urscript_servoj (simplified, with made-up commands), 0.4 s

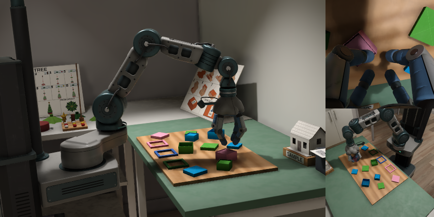R joints -29 60 27 90 0 63 -50, 565 -136 74, -1 0 -100, 95 32 -1, 35, tips 0 -27 157, 27 0 158, 0 27 157, -27 0 158. Torso joints 484. Base. Camera -341 -1416 535, 44 87 -21, 89 -46 -6
servoj([-0.5115, 1.0504, 0.4708, 1.5697, 0.0078, 1.1076, -0.8736])
rq_move(200)
set_thumb([0.000, -0.027, 0.157])
set_index([0.027, 0.000, 0.158])
set_middle([0.000, 0.027, 0.157])
set_ring([-0.027, 0.000, 0.158])
set_torso([0.484])
set_base([0.000, 0.000, 0.0000])

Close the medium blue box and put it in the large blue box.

servoj([-0.4957, 0.8539, 0.5842, 1.4052, 0.0161, 1.1595, -0.8982])
set_thumb([0.000, -0.026, 0.157])
set_base([0.000, 0.000, -0.0001])
